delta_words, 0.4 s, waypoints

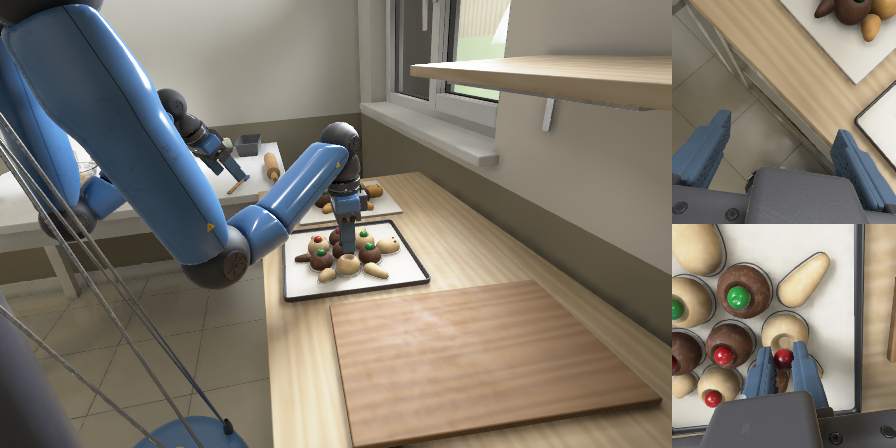R 2 385 715, 2 100 3, 15 2 -99, 19. L -310 286 972, 35 85 39, 74 0 -67, 94. Base. Camera 459, -3 43 90, 100 6 0

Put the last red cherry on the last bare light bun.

R left 1 down 25 tipnear 2 tipleft 1 open 15 L right 0 B500500500
